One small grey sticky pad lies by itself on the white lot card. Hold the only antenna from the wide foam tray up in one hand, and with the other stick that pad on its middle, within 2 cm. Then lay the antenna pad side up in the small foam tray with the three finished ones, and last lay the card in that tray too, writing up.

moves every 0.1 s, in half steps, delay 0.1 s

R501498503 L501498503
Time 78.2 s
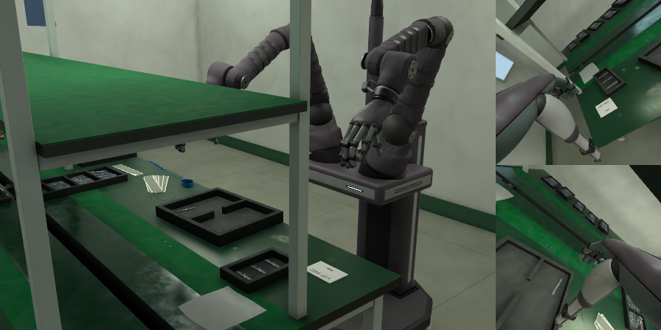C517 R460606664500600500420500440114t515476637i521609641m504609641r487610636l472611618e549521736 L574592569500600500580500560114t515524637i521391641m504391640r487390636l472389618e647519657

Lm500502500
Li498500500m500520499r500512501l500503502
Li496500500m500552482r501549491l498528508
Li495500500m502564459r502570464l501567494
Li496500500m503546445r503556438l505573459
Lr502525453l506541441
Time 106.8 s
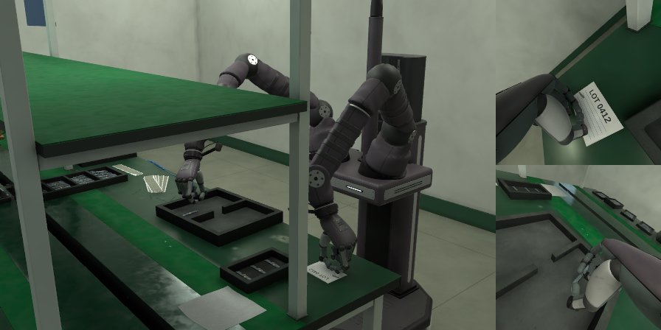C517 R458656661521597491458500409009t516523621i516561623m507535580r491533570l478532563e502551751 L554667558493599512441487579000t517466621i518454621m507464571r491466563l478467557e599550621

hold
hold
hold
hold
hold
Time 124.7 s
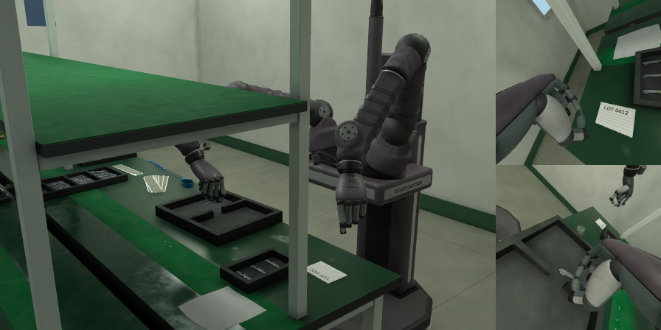C517 R476651644500600501577500436000t517531622i518550623m507538566r491536558l477535553e494574737 L560636553500600500523500597003t517472621i517445623m507463568r491465559l478465553e625529634

R624498449498480499500 L504472512500548500500
R625498447498480499500 L504472512500548500500
R625498447500480500500 L504472512499548502500
R625498447501480498500 L504472512499548502500
R625498447498480499500 L503474514497548501500
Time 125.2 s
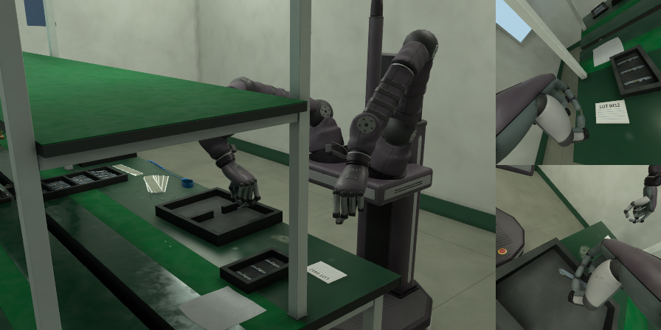C517 R501651633500600500585500448000t517531622i518550623m507538566r491536558l477535552e498571728 L560631556500600500554500584003t517472621i517445623m507463568r491465559l478465553e631527636

R624498449498482499500e524504445 L500478519498550499500
R624498449498482499500 L498482523496550499500
R624502449498482499500 L495484526496550499500
R622508450498482499500 L494486528496550501500
R607534456500486500500 L494488530496550501500
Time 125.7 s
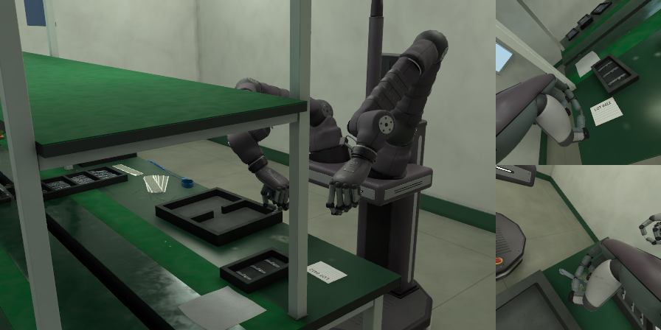C517 R525651623500600500591500459000t517531622i518550623m507538566r491536558l477535552e503571719 L560627558500600498577501563003t517472621i517445623m507463568r491465559l478465553e637528635

R589558464 L494488530496548501500
R562564475 L491490531496548501500
R540552484i501493497 L492488527496546501500
R522532493 L494492521497534501500
R511514498498500499500
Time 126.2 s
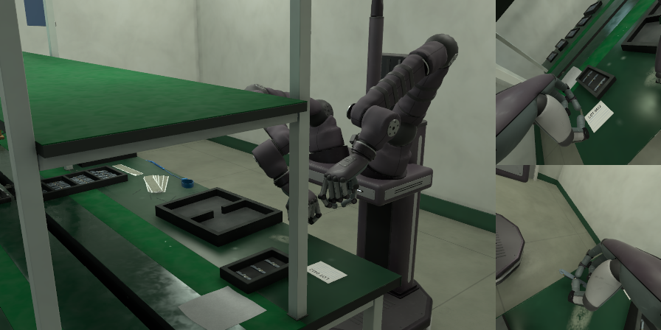C517 R542661616500600500593500464000t517531622i518550623m507538566r491536558l477535552e509576708 L558625564499600495595503531003t517472621i517445623m507463568r491465559l478465553e644532632

L500496506500508500500
hold
hold
hold
hold
hold
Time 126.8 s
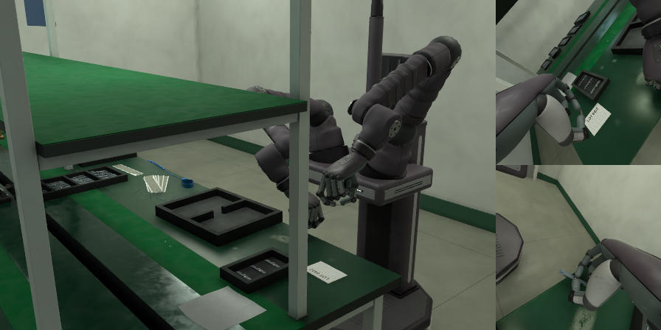C517 R543663615501600500593499464000t517531622i518550624m507538566r491536558l477535552e509576708 L558625565498600495597503526003t517472621i517445623m507463568r491465559l478465553e644532631

R499498504
hold
R499498504
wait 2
R501502503
R501510503
R501518503500498500500
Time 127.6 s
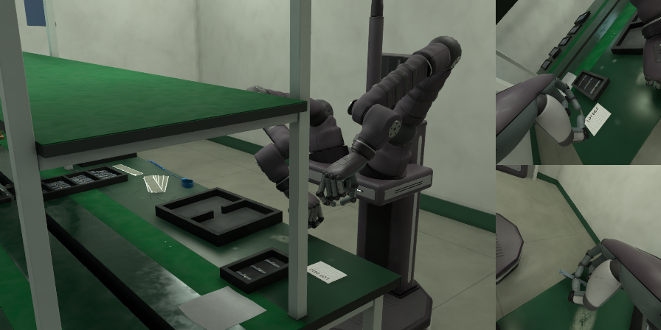C517 R543663616501600500593499464000t517531622i518550624m507538566r491536558l477535552e509577708 L558625565498600495597503526003t517472621i517445623m507463568r491465559l478465553e644532631

R501524503
R501522503499498502500
R501518503
R501510503
R501506503t501507497i500494496
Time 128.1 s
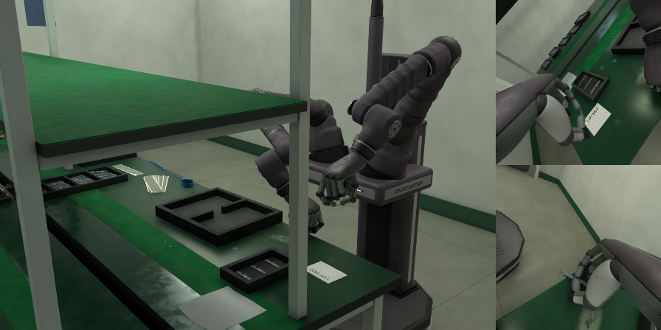C517 R543668616500600500594500465000t517531622i518550623m507538566r491536558l477535552e509579707 L558625565498600495597503526003t517472621i517445623m507463568r491465559l478465553e644532631

Rt500502499i500498499
Rt500499500i500501500
R499504502t500497500i500503500
Rt500495500i500506500
Rt499490501i499513501m500498506r500498505l501498504
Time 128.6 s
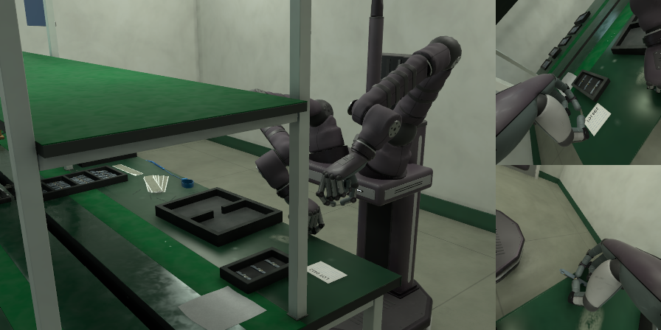C517 R543668616500600500594500465002t517528621i518553622m507538566r491536558l477535552e509579707 L558625565498600495597503526003t517472621i517445623m507463568r491465559l478465553e644532631

Rt499490501i498513500m500499507r500496508l501498505
Rt499491500i498511500m500499507r500497508l500498506
Rt499494500i498506500m500499507r500499506l500499506
Rt499501500i499499500m500499507r500500505l500499505
Rt500507500i500493499m500499502r500500501l500500501
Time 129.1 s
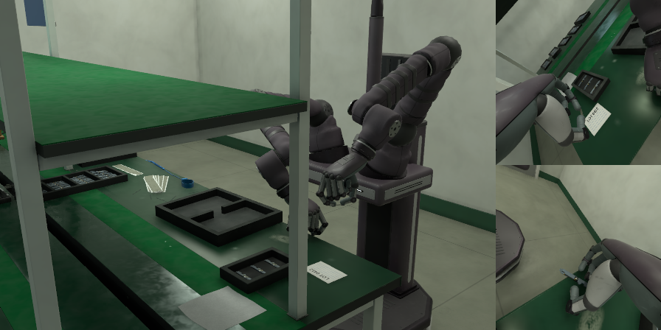C517 R543668616500600500594500465018t515518621i515566622m507535578r491532569l477532561e509579707 L558625565498600495597503526003t517472621i517445623m507463568r491465559l478465553e644532631

Rt501510499i502490498m500500496r500500496l500501497
Rt501508499m500500496r500500496
Ri501496498m500500496r500501496l500501497
Rt500503499i500497499m500500496r500501497l500501497
R501488504t500493502i499505503m500500506r500500505l500498505
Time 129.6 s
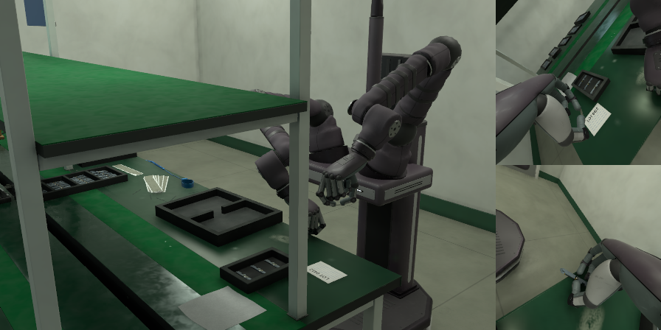C517 R543668616500600500594500465001t516529620i517556619m507535573r491533564l477534557e509579707 L558625565498600495597503526003t517472621i517445623m507463568r491465559l478465553e644532631

R502470507498504499500t500493502l500498505 L501496504498504499500
R503460516491510495500i499505502l500499505 L500496506498508499500
R507464528480518491500t500499500 L499496508498510499500
R507474539471524485500 L499496510499512502500
R508482548467528484500 L498494512499514502500
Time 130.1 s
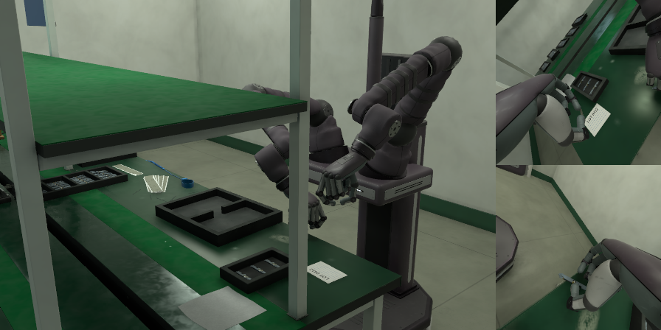C517 R544663619504600491591493458011t516522622i516562623m507535580r491533570l478532563e505573715 L558625566498600494598503521003t517472621i517445623m507463568r491465559l478465553e645533631

R510486550466528483500 L499494510497514501500
R512486551466530483500 L499496510498514499500
R512488549466530483500 L499496510498514499500
R511488546466530483500 L499496510498514499500
R509494539466530483500 L499494510498514499500
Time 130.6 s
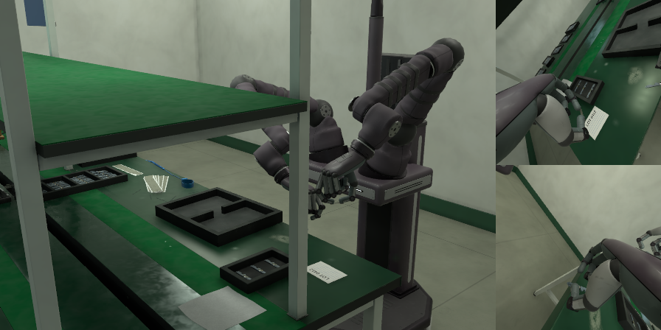C517 R546660627511593466578471445011t516522622i516562623m507535580r491533570l478532563e497569734 L557624567497600493599503511003t517472621i517445623m507463568r491465559l478465553e646534629

R508498532466530483500 L498494512500514500500
R506504525466530483500 L499496510500514500500e511514487
R505506521464530483500 L499496510498516499500
R503510516464530483500 L500496511498516499500
R502512513466530483500 L499494510497514501500
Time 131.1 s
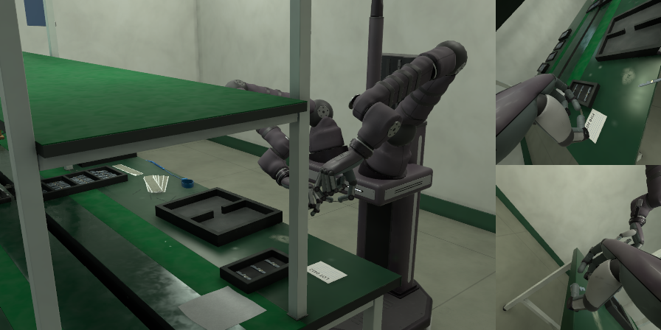C517 R547660631512581442560448440011t516522622i516562623m507535580r491533570l478532563e490579747 L557624569497600493600503500003t517472621i517445623m507463568r491465559l478465553e648536628

R502512511466530483500 L499494510499514502500
R504512512466530483500 L499496510500514500500
R504512512463530485500e486634550 L499496510498514499500
R504512512465530485500e498640546 L499496510498514499500
R505512510466530483500 L499494510498514499500
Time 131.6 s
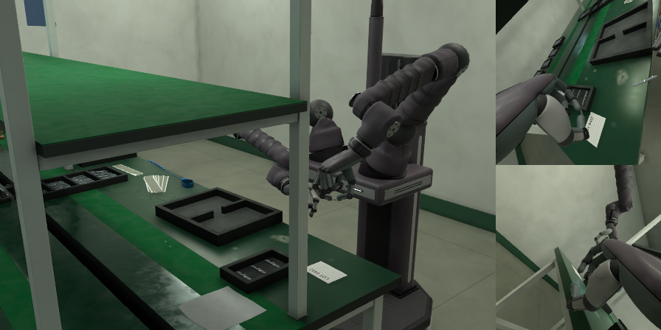C517 R547662631507565424542429443011t516522622i516562623m507535580r491533570l478532563e486598755 L556623570496600492600503491003t517472621i517445623m507463568r491465559l478465553e649537626

R507514511466530483500 L499494510498514499500
R505514510464532483500 L499494510497514501500
R507514511463532485500 L499496510498514499500
R507512509463530485500 L500496511500514500500
R507512509466530483500 L499496510500516500500
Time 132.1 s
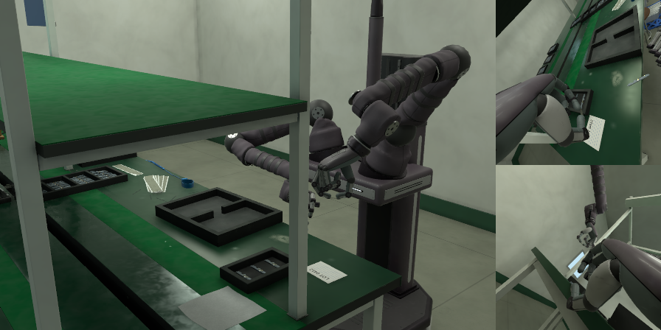C517 R548664633494542410520412457011t516522622i516562623m507535580r491533570l478532563e492636766 L556623572495600491598503480003t517472621i517445623m507463568r491465559l478465553e649539625

R506512506466530483500e569624514 L499496510500516500500
R506512506466530483500e562600493 L499496508497514501500
R506514502465530485500e553578470 L499496508497514501500
R506514496465530485500e546562449 L499496510498514499500
R500512481471526487500e533542431 L499496510498514499500
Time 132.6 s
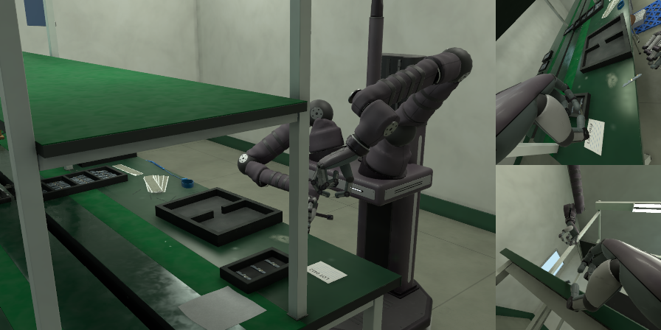C517 R548666633479524405503403475011t516522622i516562623m507535580r491533570l478532563e503654767 L555622573494599491596503471003t517472621i517445623m507463568r491465559l478465553e650540624

R494508464480516491500e513514422 L499496508
R491502461e499496432 L500496506500508500500
R491498471e495490456 L501496504500504500500
Re497494480 L501498504
R499496497500502500500
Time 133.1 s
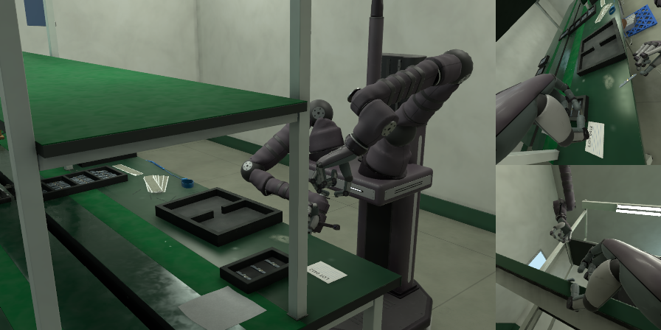C517 R546667627472514405496401486011t516522622i516562623m507535580r491533570l478532563e506658754 L555622574494599491594502465003t517472621i517445623m507463568r491465559l478465553e650541622

hold
hold
R498500495e496492488
R496500488e492484476
R493500478e486474461
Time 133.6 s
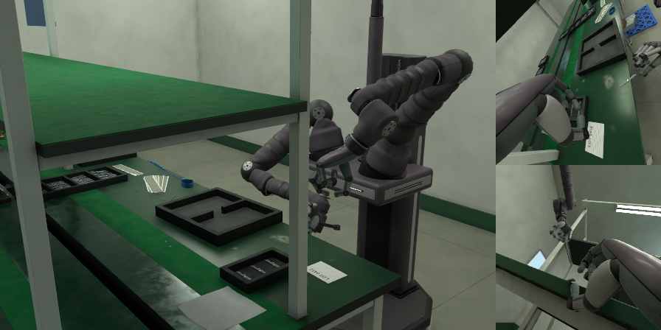C517 R546667626471514405496401486011t516522622i516562623m507535580r491533570l478532563e506657753 L555622574494599491594502465003t517472621i517445623m507463568r491465559l478465553e650541622

R490500473e484468450
R490498473e486468450
R491498478e490472458
R495498485e492482474
hold
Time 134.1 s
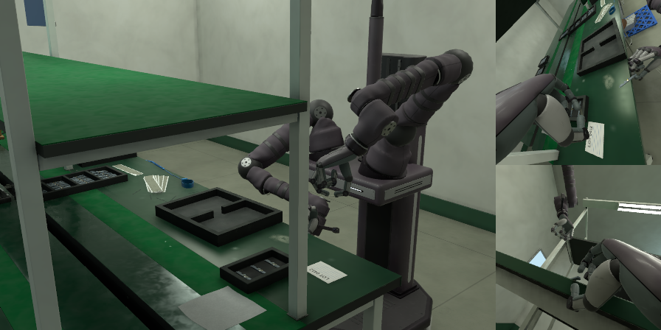C517 R544667621471514405496401486011t516522622i516562623m507535580r491533570l478532563e503652744 L555622574494599491594502465003t517472621i517445623m507463568r491465559l478465553e650541622

hold
Rt500505500i500495500
hold
Ri501495500
Ri501495500
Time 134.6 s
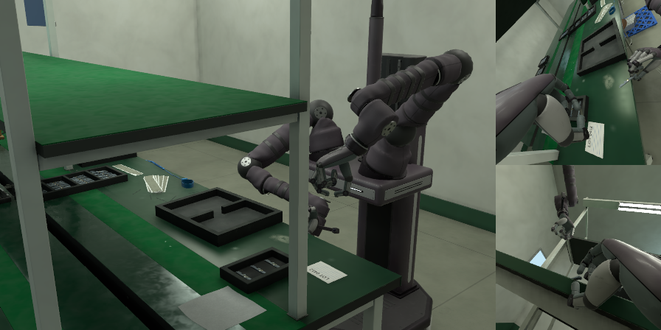C517 R544667620471514405496401486005t516527622i516558623m507535580r491533570l478532563e503651743 L555622574494599491594502465003t517472621i517445623m507463568r491465559l478465553e650541623

Rt501501500i501495500
Rt500502500i500495500
Rt500503500i500495500
Rt500504500i500495500
Ri501495500
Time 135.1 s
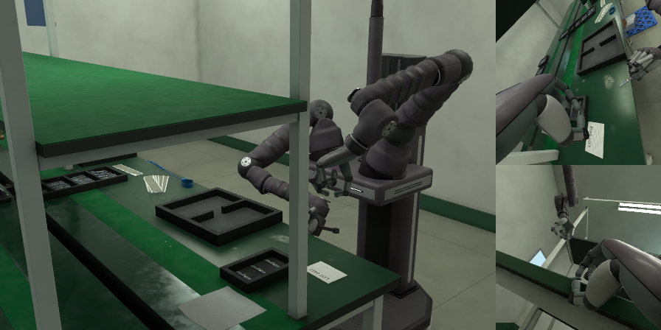C517 R544667620471514405496401486000t516530622i517550624m507535580r491533570l478532563e503651743 L555622574494599491594502465003t517472621i517445623m507463568r491465559l478465553e650541623

Rt500501500i500500499
Rt501504497i502493495m499500498r500500499l500500498
Rt501510495i502487491m500500496r500500496l500500497
Rt501515493i503483489m500500496
Rt501513494m500500496r500501496l500501497
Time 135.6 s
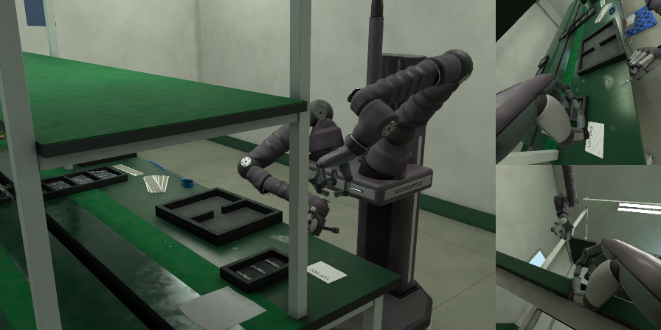C517 R544666620471514405496401487000t517534620i524548622m507535577r491533567l478532561e503650743 L555622574494599491594502465003t517472621i517445623m507463568r491465559l478465553e650541622

Rt503514495i498484490m500500496r500501496l500501497
Rm500500496l500501497
R499502502500500500500t503514494m500500496r500501497l500501497
Rt502514493m500500496r500501497l500501497
hold
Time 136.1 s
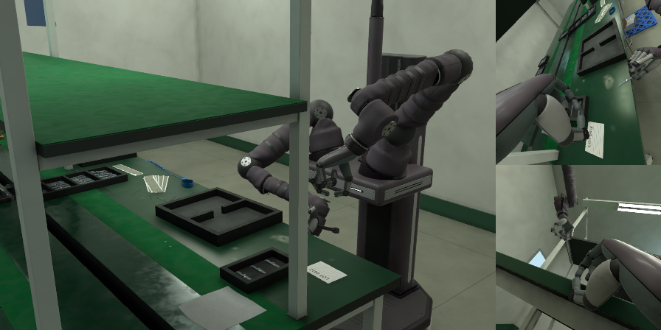C517 R544666620471514405496401487000t518533622i517549623m507535570r491534561l477534555e503650743 L555622574494599491594502465003t517472621i517445623m507463568r491465559l478465553e650541622

R501492503m500501497r500501497l500501497e494488494 L497500509
R502474505e484466486 L489504524503500499500
R501444504e474450482 L480508544508500496500
R502414501498500499500m500502498r500501499l500501499e473446486 L470514566510500495500
R495400483493502502500 L463520580513500494500
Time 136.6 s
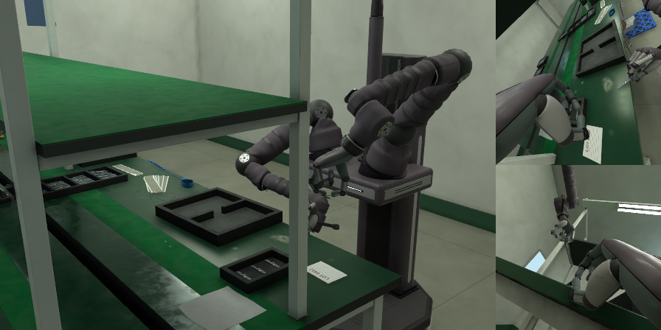C517 R544661620471514405496401487000t518533621i517548623m507536567r491535558l477535552e501646741 L553623578495600493594502465003t517472621i517445623m507463568r491465559l478465553e649541623

R486408457485506505500 L458522589513502494500
R480428438481508506500e511486445 L457524591515502495500
R479450435481510506500e516482431 L457528591515502495500
R483468452483508505500e513480439 L460540583513500494500
R490482473e508482460 L464556572
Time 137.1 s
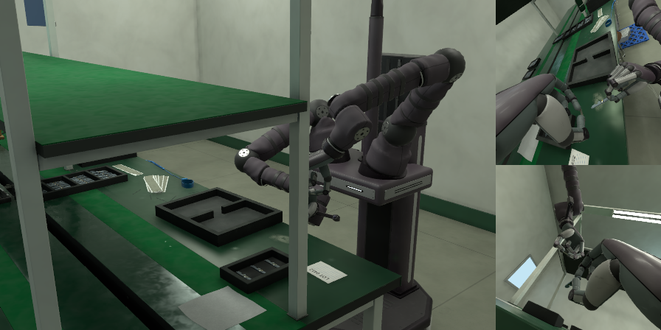C517 R541646610467504406499400497000t518533621i517548623m507538565r491536557l477536552e500640733 L544629596499600503593502465003t517472621i517445623m507463568r491465559l478465553e644540622

Re502490482 L472566554505500498500
L480562538
L487546523
hold
L498510506
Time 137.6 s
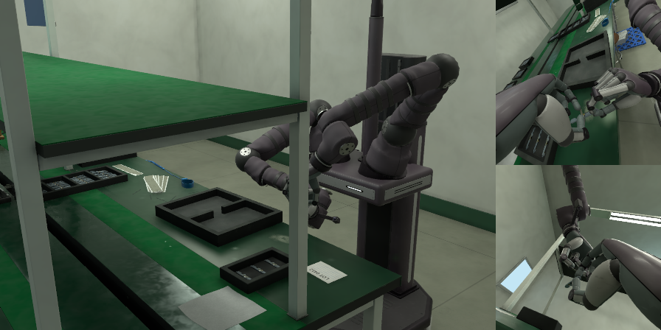C517 R540644608465500406499400500000t518533621i517548623m507538565r491536557l477536552e501638728 L539641605501600507593501465003t517472621i517445623m507463568r491465559l478465553e638544618

hold
R501498503 L501500503
hold
hold
L499506504501510504500
L498516506500520506500
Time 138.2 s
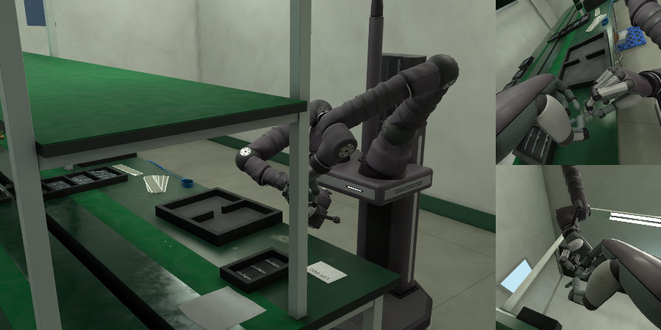C517 R540644608465500406499400500000t518533621i517548623m507538565r491536557l477536552e501638728 L539641605500600507593502463003t517472621i517445623m507463568r491465559l478465553e638544617

L499520504500518506500
L499516504
L499510502499504502500
L499508502
L501508503
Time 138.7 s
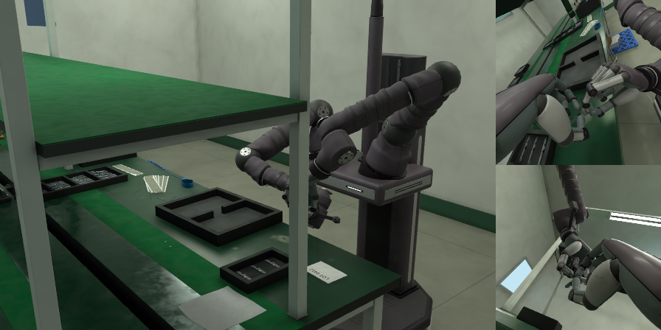C517 R540644608465500406499400500000t518533621i517548623m507538565r491536557l477536552e501638728 L538645606498600507590505456003t517472621i517445623m507463568r491465559l478465553e639549614

L501508503
L501508503
L501508503
hold
hold
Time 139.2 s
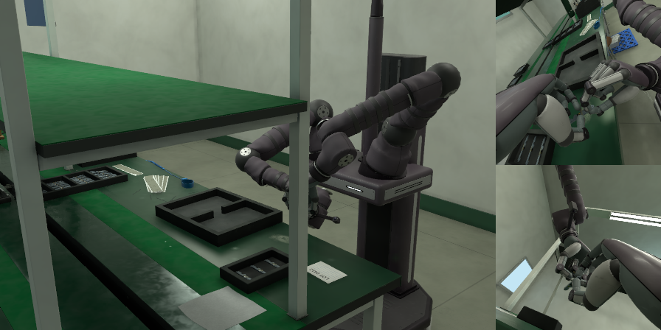C517 R540644608465500406499400500000t517532621i517547623m507538565r491536557l477536552e501638728 L538646606498600507590505456003t517472621i517445623m507463568r491465559l478465553e638549614

Rt501516493
hold
hold
L501498503
hold
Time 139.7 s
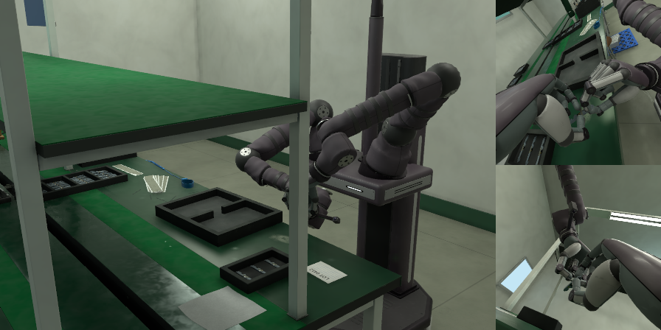C517 R540644608465500406499400500000t517532621i517547623m507538565r491536557l477536552e501638728 L538646606498600507590505456003t517472621i517445623m507463568r491465559l478465553e638549613

hold
hold
Lt500498499i500504499
Lt500499500i500502500
Lt500501500i500499500
Lt499503500i500497500
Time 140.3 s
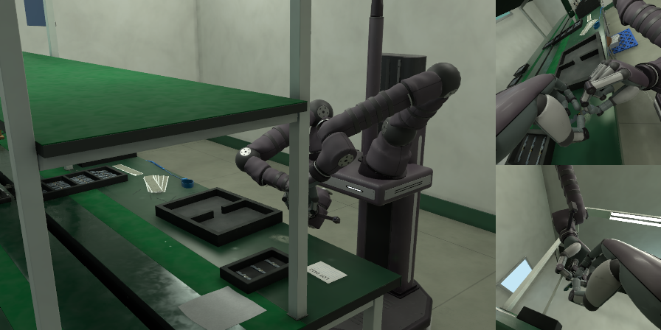C517 R540644608465500406499400500000t517532621i517547623m507538565r491536557l477536552e501638728 L538646606498600507590505456003t517472621i517445623m507463568r491465559l478465553e638549614

Lt500505500i500495500
Lt499506500i499493500m500501504r500501503l500501503
Lt500504500m500501507r500502506l500502505
Li499497500m500500508r500502508l500502506
Lm500501507r500502506l500501505
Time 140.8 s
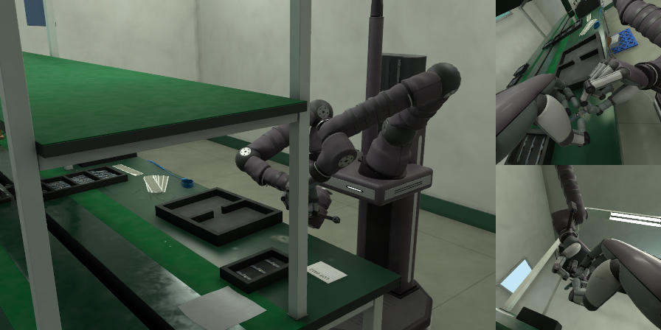C517 R540644608465500406499400500000t517532621i517547623m507538565r491536557l477536552e501638728 L539647606498600507590505456012t516478621i516438623m507464572r491466563l478467556e638549613

Lr500501504l500501504
Lm500500503
L499500502
L499502502m500500501
L498502499
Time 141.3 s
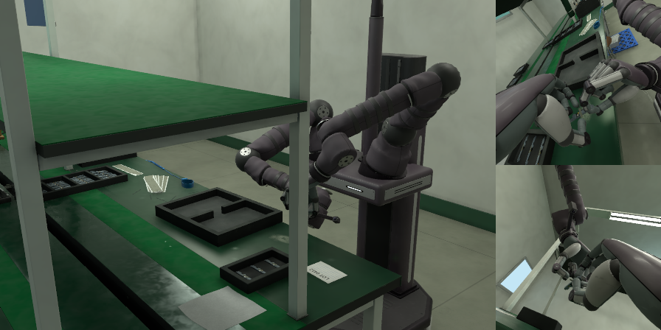C517 R540644608465500406499400500000t517532621i517547623m507538565r491536557l477536552e501638728 L538647606498600507590505456012t516478621i516438622m507465580r491468570l478468562e638550613

L498500495
L494498492
L495498490
L496498492
hold
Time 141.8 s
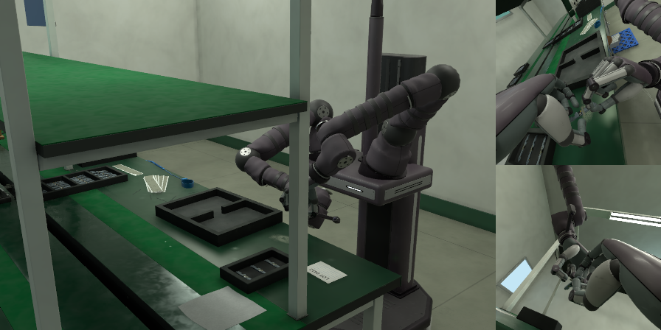C517 R540644608465500406499400500000t517532621i517547623m507538565r491536557l477536552e501638728 L538647604498600507590505456012t516478621i516438622m507465580r491468570l478468562e637551612

L498498499
hold
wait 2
L501500503
Rt501515493i504484488 L501502503t500495500i500505500
hold
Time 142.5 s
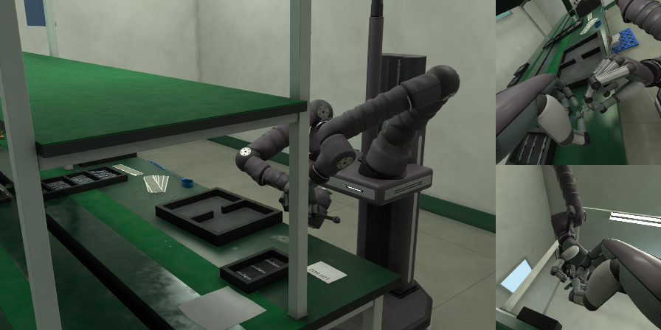C517 R540644608465500406499400500000t517532621i517547623m507538565r491536557l477536552e501638728 L537647603498600507590505456010t516477621i516439623m507465580r491468570l478468562e637551612

L501502503i500505500
Li500505500
Lt500499500i500505500
Lt500498500i500505500
Lt501497501i501505500
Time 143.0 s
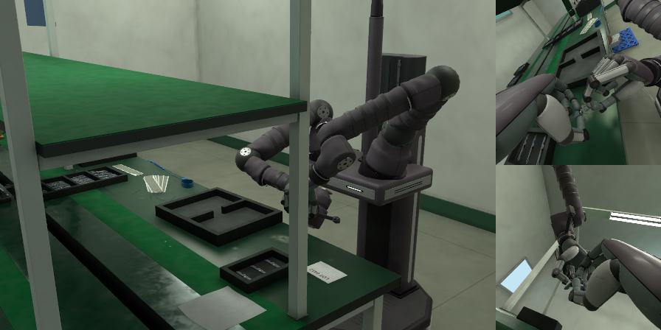C517 R540644608465500406499400500000t517532621i517547623m507538565r491536557l477536552e501638728 L537648603498600507590505456002t516473621i517446623m507465580r491468570l478468562e637551612

Lt501497500i501506499
Lt500497500i500500499
Lt500501499i500501499
Lt500499499i501504498m500500499r500500499
Lt500497498i501507497m500500496r500500496l500499497
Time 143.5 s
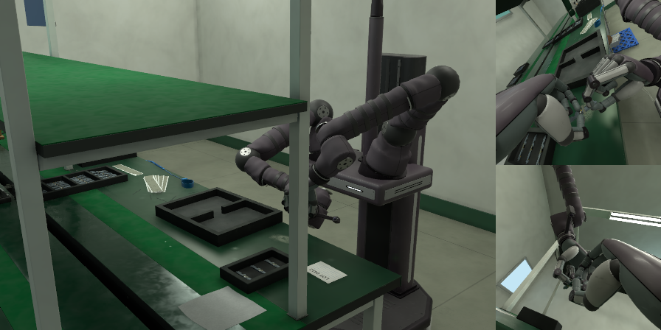C517 R540644608465500406499400500000t517532621i517547623m507538565r491536557l477536552e501638728 L537648603498600507590505456000t517471621i517449623m507465579r491468569l478468562e637551612

Lt500495498
Lt500495499m500500496r500499496l500499497
Lt500498500i500503499m500500496r500499496l500499497
Lm500500496l500499497
Lm500499497r500499498l500499497
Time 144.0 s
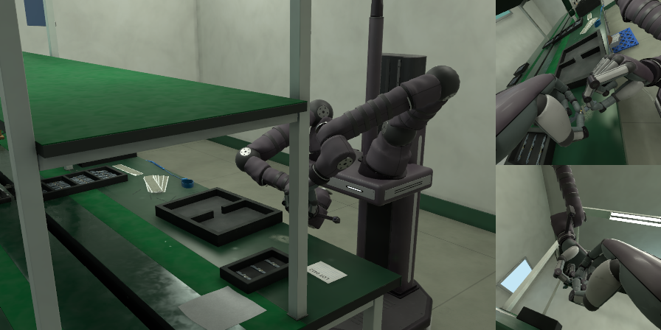C517 R540644608465500406499400500000t517532621i517547623m507538565r491536557l477536552e501638728 L537648603498600507590505456000t517470621i517450623m507465573r491467563l478467557e637551612

Lm500499498
hold
Rt500508497i502491495
Rt501500500i500499500
Rt500498500i500502500
Rt499495501i499504500
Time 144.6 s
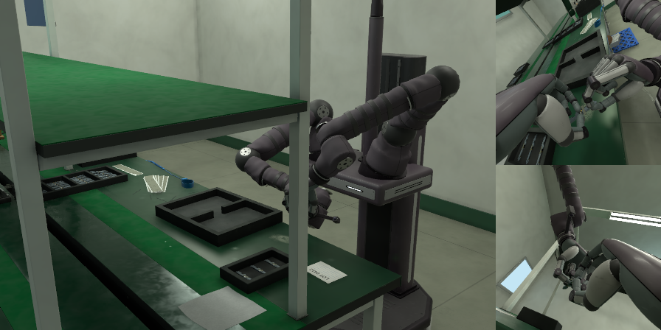C517 R540644608465500406499400500000t516532621i518547623m507538565r491536557l477536552e501638728 L537648603498600507590505456000t517470622i517450623m507464570r491466562l478466555e637551612

Rt498490501i498513499m500499504r500499503l500499503
Rt499490500i498513499m500497508r500497507l500497506
Rt500496499m500497509r501496508l501496507
Ri500502500m500499508r500498508l500498506
Rm500500506l500499504
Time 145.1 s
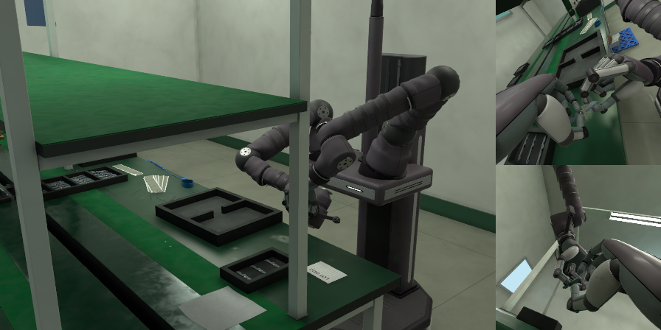C517 R540644608465500406499400500012t515522622i516562622m507535574r491532565l478532559e501638728 L537648603498600507590505456000t517470622i517450623m507464570r491466562l478466555e637551612

Rr500500503l500500503
Rm500500502r500500502
hold
R502498505
R503498510
R510498527
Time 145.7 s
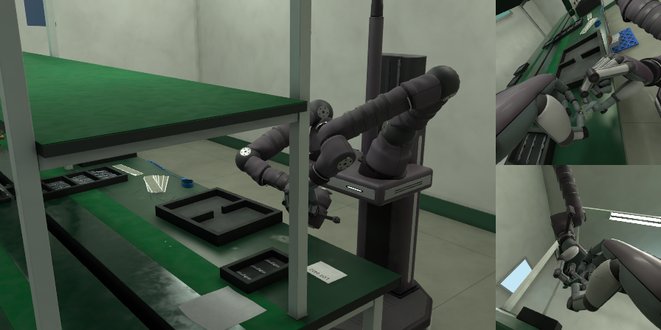C517 R540644608465500406499400500011t516522621i516561623m507535579r491532570l478532562e501638728 L537648603498600507590505456000t517470622i517450623m507464570r491466562l478466555e637551612

R519498554
R522494580503502499500 L498498499500498500500
R517488600508504494500 L493498491500492500500
R499478597516508491500t499490500i499512500 L481500476498484499500
R473470582526512486500t500483510i499523517 L471502458498472499500
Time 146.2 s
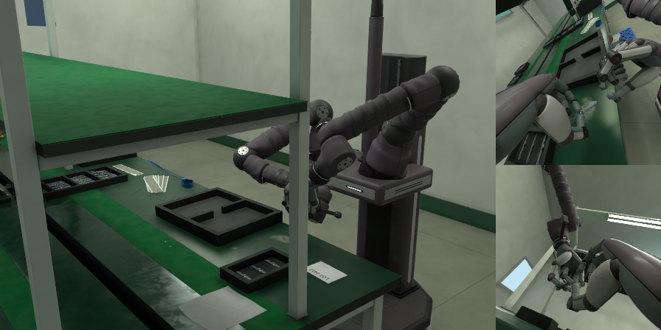C517 R543643621464503407498400497011t516522621i516562623m507535579r491532570l478532562e497637737 L537648602498600507591505458000t517470622i517450623m507464570r491466562l478466555e636551612

R452464563532516482500t500475517i499528517 L459504443498464499500
R440462555535518481500t500467514i500532511 L454504433497456497500
R439460552535518479500t501473505i501523502 L451506429497454497500
R438460550537518479500t500485499i500514500 L450504427496452499500t500497499
R438460550537518479500t499493498i500505500 L449504424496452499500m500499499r500499499
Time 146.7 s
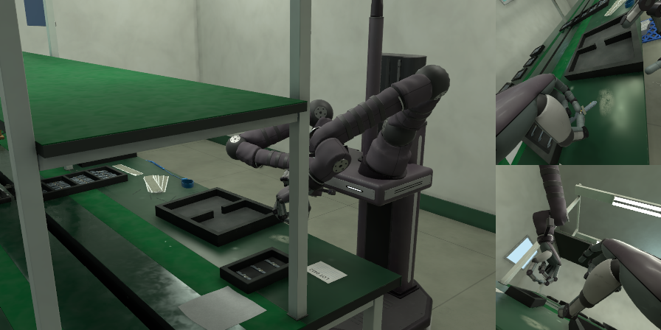C517 R533638633457526414485404478073t516482639i515605641m507535579r491532570l478532562e491630748 L529649591499600506598502481000t517470622i517450623m507464570r491466562l478466555e629550613

R436460547537518479500t499497499e477442558 L449504424496452499500t501496498i501505498m500499498r500499498l500499499
R438462548537516479500e486442552 L449504424496452499500t501495498m500499497r500499497l499499498
R439464546535516479500e487440548 L450506427496452499500i501506497m500499497
R449468541532514482500e490448539 L450506427496452499500t500495498r500499498l500499498
R461476533524512485500 L449506424496452499500
